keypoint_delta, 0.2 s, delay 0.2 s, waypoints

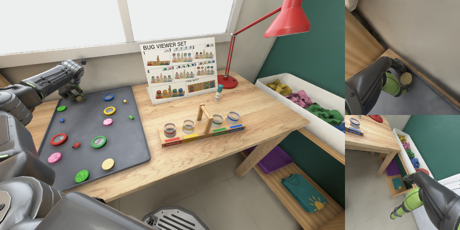R 498 274 -76, 0 100 0, 47 0 88, 96, tips 15 -12 123, 21 106 124, 4 106 125, -13 107 122, -28 104 102. L -531 431 573, 0 98 19, 100 0 -3, 34, tips 15 -20 124, 24 -71 126, 6 -68 125, -10 -40 66, -22 -39 60. Base. Head 20 45. Camera 1193, 0 71 71, 100 0 0

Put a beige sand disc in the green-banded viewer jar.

R500500499501499500498500501t500500500i500500500r500500500 L499500500498501499507501499t500500499i500500500m500506500r500500500l500500499 B500500500
